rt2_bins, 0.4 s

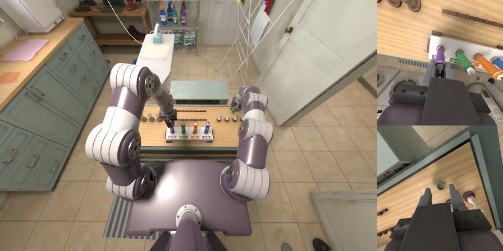R 612 -363 60, 13 -4 -99, -31 -95 0, 46. L 414 114 172, 0 0 -100, 1 -100 0, 25. Base. Head 0 60. Camera 10 -1 858, 50 0 -87, 0 -100 0

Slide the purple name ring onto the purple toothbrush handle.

0 127 127 104 128 127 128 198 129 128 128 128 128 127 131 128 128 128 128 128
